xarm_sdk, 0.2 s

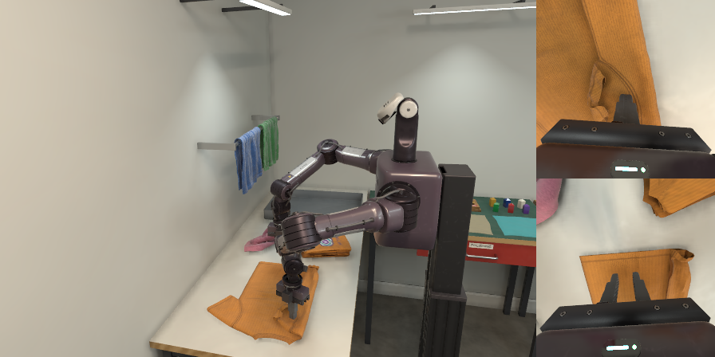R 521 -169 893, 0 -1 -100, -100 0 0, 25. L 404 159 820, 0 0 -100, -93 37 0, 0. Base. Camera 151 1306 1713, 26 -92 -31, -96 -26 -4
right.set_servo_cartesian([520.6, -169.0, 892.7, -179.9, -0.4, -89.8])
right.set_gripper_position(191)
left.set_servo_cartesian([404.3, 159.0, 819.9, -179.9, -0.1, -111.7])
left.set_gripper_position(0)
base.move(0.0, 0.0, 0.0)

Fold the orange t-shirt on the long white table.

right.set_servo_cartesian([520.8, -169.3, 892.6, -179.9, -0.3, -89.8])
left.set_servo_cartesian([409.3, 157.1, 819.2, -179.8, 0.0, -111.7])
left.set_gripper_position(263)
